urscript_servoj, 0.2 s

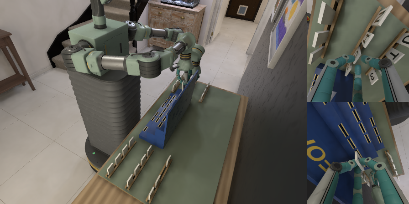R joints 97 -7 -88 77 -129 112 108, 490 134 216, 14 0 -99, -50 87 -7, 2, tips 0 -7 146, 11 7 148, -6 3 146. L joints 71 56 -75 103 -138 108 70, 493 330 85, 5 0 -100, 51 86 3, 19, tips 0 18 146, 15 -9 146, -16 -9 146. Torso joints 368. Base. Camera 704 -700 804, -33 67 -67, 88 48 4
servoj([1.6886, -0.1253, -1.5314, 1.3480, -2.2476, 1.9626, 1.8768]) # right
rq_move(252) # right
set_thumb([0.000, -0.007, 0.146]) # right
set_index([0.011, 0.007, 0.148]) # right
set_middle([-0.006, 0.003, 0.146]) # right
servoj([1.2318, 0.9775, -1.3065, 1.7895, -2.4014, 1.8826, 1.2232]) # left
rq_move(220) # left
set_thumb([0.000, 0.018, 0.146]) # left
set_index([0.015, -0.009, 0.146]) # left
set_middle([-0.016, -0.009, 0.146]) # left
set_torso([0.368])
set_base([0.000, 0.000, 0.0000])

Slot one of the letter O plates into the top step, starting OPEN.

servoj([1.6776, -0.1266, -1.5361, 1.3469, -2.2536, 1.9542, 1.8809]) # right
rq_move(254) # right
set_thumb([0.000, 0.004, 0.140]) # right
set_index([-0.009, -0.008, 0.133]) # right
set_middle([0.009, 0.003, 0.139]) # right
servoj([1.2157, 0.9741, -1.3060, 1.7785, -2.4051, 1.8656, 1.2247]) # left
set_index([0.015, -0.009, 0.147]) # left
set_middle([-0.016, -0.009, 0.147]) # left
set_base([0.000, 0.000, -0.0001])
